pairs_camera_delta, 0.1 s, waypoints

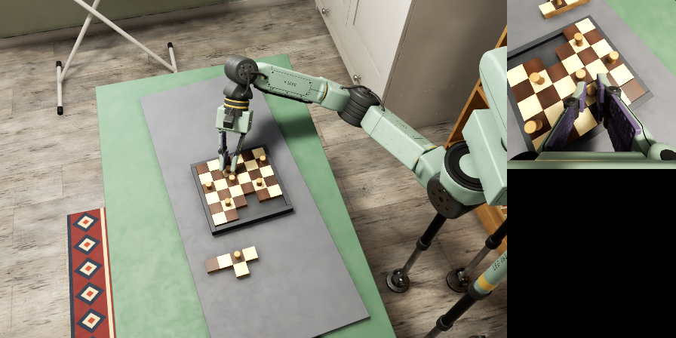R -65 -14 1327, -14 95 29, -97 -19 13, 15. Base. Camera 1163, -1 -55 -83

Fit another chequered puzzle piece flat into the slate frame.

position x=+0 y=+1 z=+1 rotation rx=+0.1 ry=+0.1 rz=+0.1 grip=+10 | base forward=+0 left=+0 turn_left=+0.0
